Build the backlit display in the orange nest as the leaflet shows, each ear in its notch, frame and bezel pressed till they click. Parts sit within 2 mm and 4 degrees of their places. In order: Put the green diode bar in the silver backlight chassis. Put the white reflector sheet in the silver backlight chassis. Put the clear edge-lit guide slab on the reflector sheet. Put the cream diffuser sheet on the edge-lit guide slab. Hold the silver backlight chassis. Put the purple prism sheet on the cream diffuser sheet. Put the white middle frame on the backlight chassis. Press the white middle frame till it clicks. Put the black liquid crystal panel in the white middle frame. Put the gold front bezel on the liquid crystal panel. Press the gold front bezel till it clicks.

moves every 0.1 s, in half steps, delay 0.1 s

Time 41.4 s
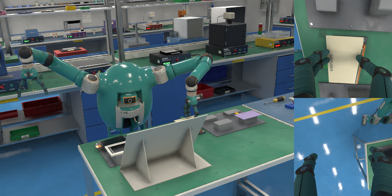C519 R329625655499600499596501527126t500425646i512574647m488574647e333591726 L555686680500600501542502409066t500542646i512458647m488458647e593612739

L479524486
L495516497
L500506500
hold
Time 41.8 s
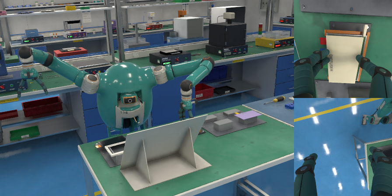C519 R329625655499600499596501527126t500425646i512574647m488574647e333591726 L551690677499600501543501410066t500542646i512458647m488458647e593614735

hold
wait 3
L500504500
L500510500
L500512500
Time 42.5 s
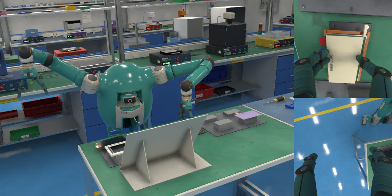C519 R329625655499600499596501527126t500425646i512574647m488574647e333591726 L551691677499600501543501409066t500542646i512458647m488458647e593614735

L500510500
L499508498
L500504500
L501502502
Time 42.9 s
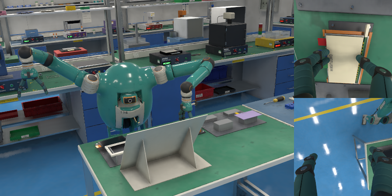C519 R329625655499600499596501527126t500425646i512574647m488574647e333591726 L551693677499600501543501410066t500542646i512458647m488458647e594615734

L501500504
hold
hold
Lt500496500i500503500m500503500
